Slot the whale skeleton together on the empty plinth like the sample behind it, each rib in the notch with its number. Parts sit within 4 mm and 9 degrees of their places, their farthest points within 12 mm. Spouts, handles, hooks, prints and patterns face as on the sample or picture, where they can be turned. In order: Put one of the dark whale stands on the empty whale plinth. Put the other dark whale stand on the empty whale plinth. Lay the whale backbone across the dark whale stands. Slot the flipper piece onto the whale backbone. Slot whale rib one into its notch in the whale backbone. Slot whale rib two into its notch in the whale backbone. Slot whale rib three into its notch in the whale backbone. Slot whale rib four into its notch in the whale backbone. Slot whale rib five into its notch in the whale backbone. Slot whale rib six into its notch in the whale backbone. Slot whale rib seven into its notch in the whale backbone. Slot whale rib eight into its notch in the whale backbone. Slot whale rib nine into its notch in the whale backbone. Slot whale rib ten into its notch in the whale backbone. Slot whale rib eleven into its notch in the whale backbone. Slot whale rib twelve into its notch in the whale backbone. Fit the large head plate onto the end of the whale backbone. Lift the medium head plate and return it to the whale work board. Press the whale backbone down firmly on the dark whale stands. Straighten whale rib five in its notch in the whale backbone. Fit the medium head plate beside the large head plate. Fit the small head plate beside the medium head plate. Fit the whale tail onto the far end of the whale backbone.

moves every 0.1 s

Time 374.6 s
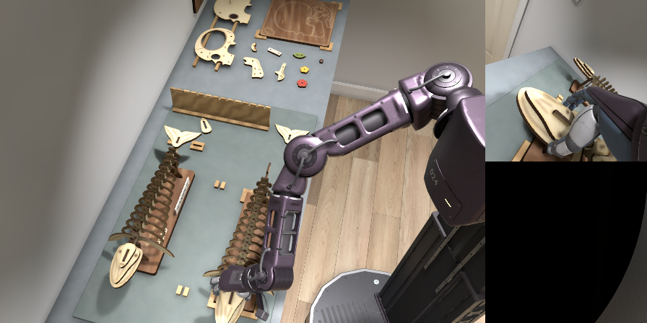C554 R489784353501600504404500528066t512500604i520578605m505580605r491535548l481535544e529702398

Rt501498500i500501500m500499500l501498504
Rt500506500i500493500m500494500r500500506l501499504
R501495499t500503500i500499500m500499500
R501489499t500509500i500496500m500496500r500500501
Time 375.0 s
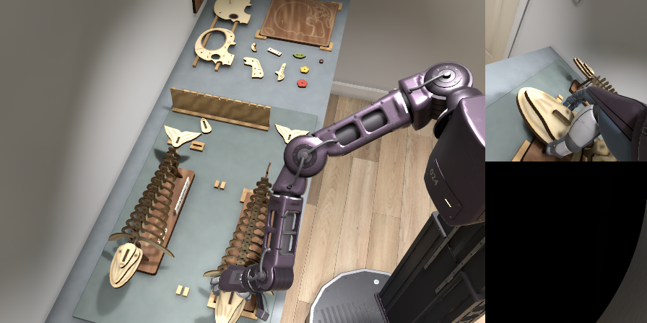C554 R489784353501600504404500528062t512502605i520576605m505577605r492534555l482533549e529702398

R501479500t500505500i500495500m500495500r500500501l500500501
R501472500t500505500i500495500
R501467500t500504500i500495500m500495500e490477508
R501469500i500499500m500499500e492478508
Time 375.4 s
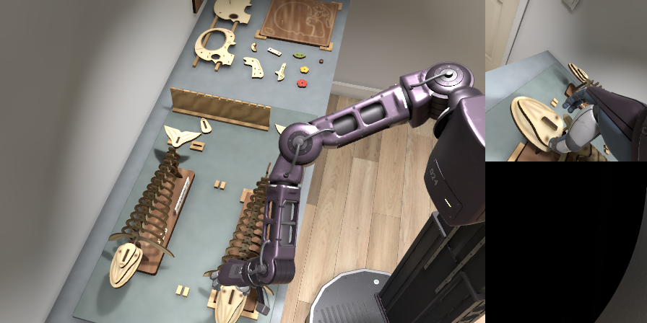C554 R489773353501600504404500528052t513507605i520572605m505572605r492534556l482533550e525695401

R501475500t500510500i499495500m500496500r500500498l500500499e494483505
R501484499t500503500i500498500m500498500r500500499l501500500e497490504
R501493499t501510499i500494499m500494499r500500498l500500499e499495502
Rt500497500i501500500m500499500r500500501l500500501
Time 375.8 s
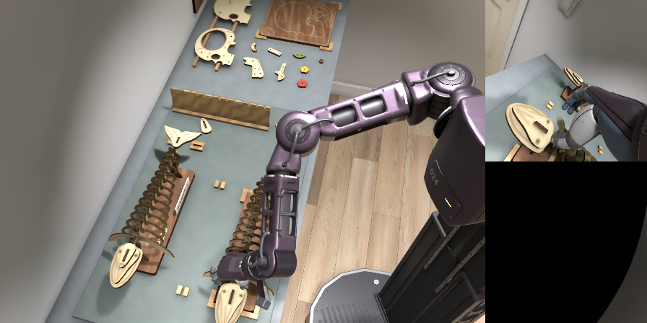C554 R488766353501600504404500528042t513514604i520568605m505568605r492534555l482533550e524690403

Ri500501500
hold
hold
hold
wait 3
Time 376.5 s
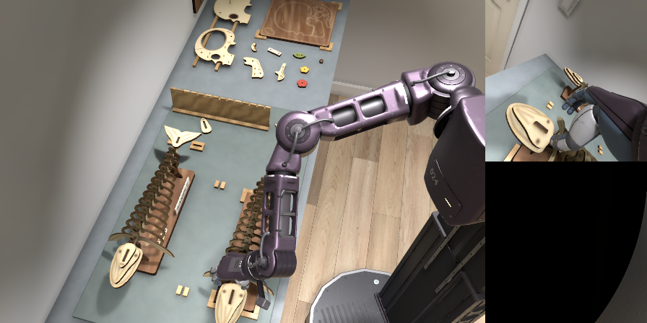C554 R488766353501600504404500528046t513510605i520569605m505568605r492534556l482533550e524690403

B500497500
R502499499 B501488500
B502475499
B502462499
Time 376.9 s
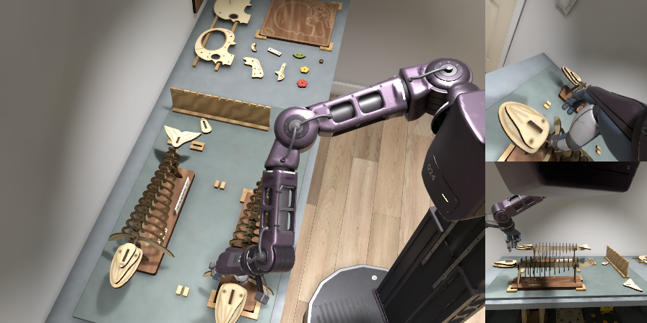C554 R487766358501600505404500528046t513510605i520569605m505568605r492534556l482533550e522690408

R499500506 B502452499
B503446499
B504443499
B504445499
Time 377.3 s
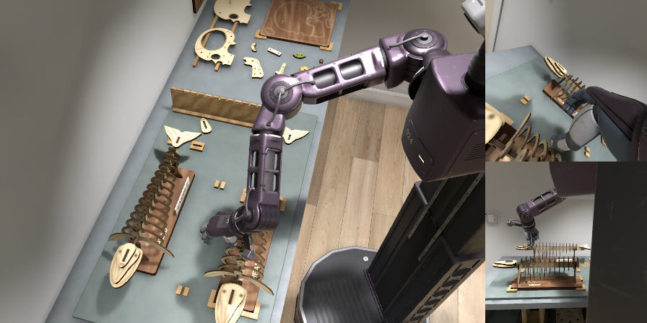C554 R481766382501600504404500529046t513510605i520569605m505568605r492534556l482533550e517690429

B503450500
B502459500
B501469500
B501482499
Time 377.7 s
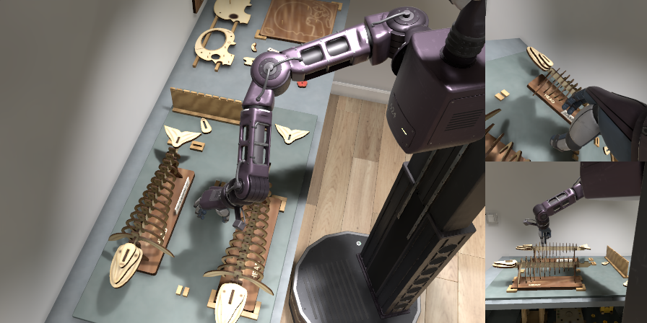C554 R476766398501600504404500529046t513510605i520569605m505568605r492534556l482533550e512690446

hold
hold
hold
hold
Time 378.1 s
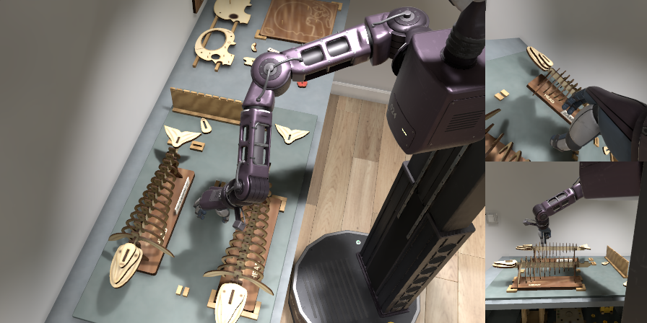C554 R477766397501600505404500529046t513510605i520569605m505568605r492534556l482533550e512690448

hold
hold
hold
hold
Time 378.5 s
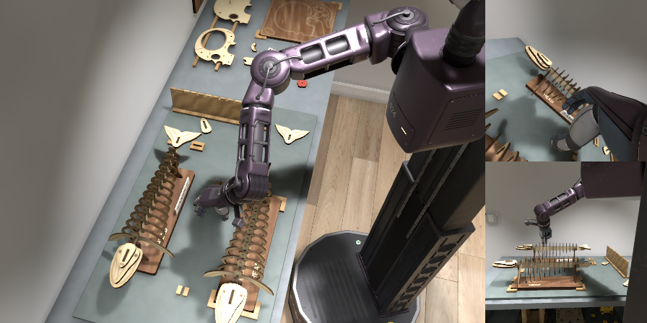C554 R476766398501600504404500529046t513510605i520569605m505568605r492534556l482533550e512690448

hold
R501499505
R500499513
R498499525500499501500
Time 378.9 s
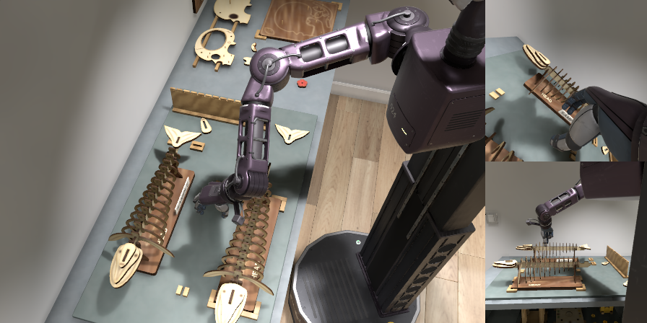C554 R476766402501600504404500529046t513510605i520569605m505568605r492534556l482533550e511689451

R497500535500499502500e495489529
R497500544500499502500e495484534
R496499549500499502500e497484539
R496499550500499502500e501492544
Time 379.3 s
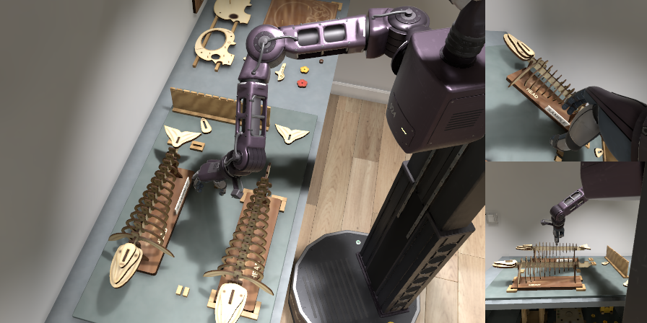C554 R474766421498600504404497527046t513510605i520569605m505568605r492534556l482533550e510684465

R496499551500499502500
R496499551500499502500
R496499550501499502500
R496499550501499502500
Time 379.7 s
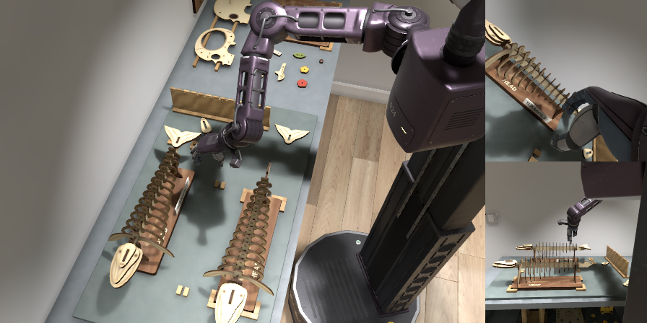C554 R472766442495600504403494525046t513510605i520569605m505568605r492534556l482533550e513683484

R496499549500499502500e517502544
R496500550500499502500e521504545
R496500550500499502500e522500541
R495499551500499503500e524501538
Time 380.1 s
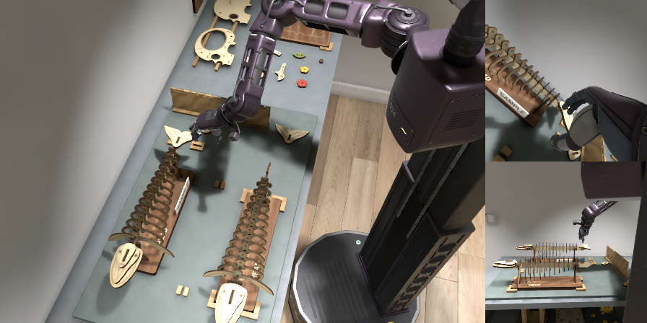C554 R469766463492600504403491524046t513510605i520569605m505568605r492534556l482533550e521683502

R495499550e526502536
R496499551500500502500e525500532
R496499551500499503500e523497527
R495499550
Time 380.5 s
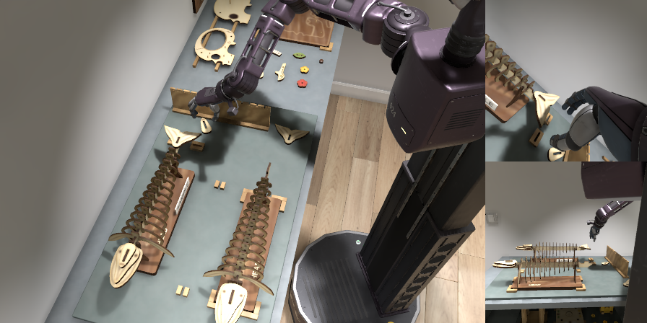C554 R467766485488599503403488523046t513510605i520569605m505568605r492534556l482533550e531683515

R496500550500499502500
R495501550500499502500
R496503548500499502500
R496510540500499502500
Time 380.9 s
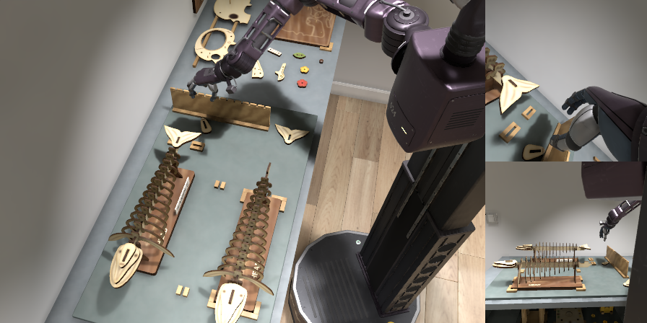C554 R465767506486599503403486521046t513510605i520569605m505568605r492534556l482533550e539682522

R497518531
R498519517501500501500e497511495
R500515506e497509495
R500508500e497505496
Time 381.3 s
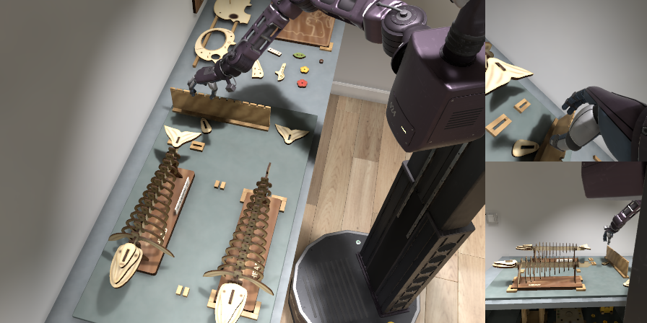C554 R464775513485599503403485521046t513510605i520569605m505568605r492534556l482533550e539687521

hold
R501499499500500501500
hold
hold
